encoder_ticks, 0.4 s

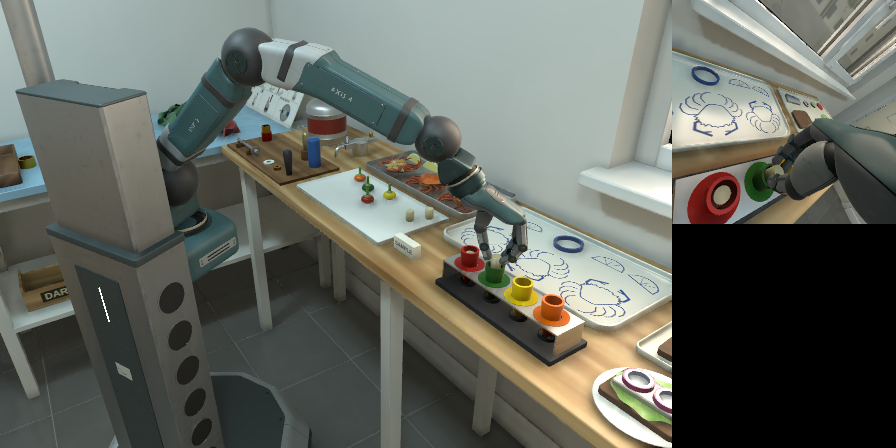R joints 80 35 81 28 0, 197 -658 108, 0 0 -100, 18 -98 0, 12, tips 15 32 125, 24 59 126, 7 60 126. Torso joints 475. Base. Camera -632 -863 605, 74 48 -46, 53 -85 -4
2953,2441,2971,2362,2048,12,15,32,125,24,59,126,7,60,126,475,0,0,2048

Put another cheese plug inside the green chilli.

2954,2444,2977,2352,2048,0,15,33,125,24,58,126,7,59,126,475,0,0,2048
